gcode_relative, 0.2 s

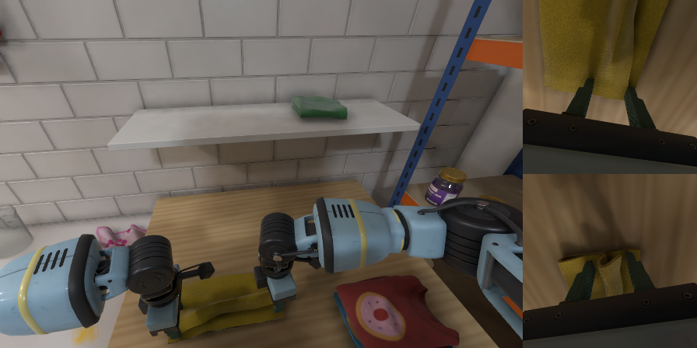R 435 -86 861, 0 0 -100, -99 -14 0, 46. L 417 136 859, 1 1 -100, -100 -6 -1, 46. Base. Head -9 34. Camera 158 -13 1408, 82 -12 -56, -15 -99 0

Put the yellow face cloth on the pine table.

T1 G91 G1 X-2.5 Y0.0 Z7.2 A0.0 B0.0 C0.8 S45.9
T2 G91 G1 X-3.0 Y0.5 Z2.7 A0.0 B0.0 C0.0 S46.0
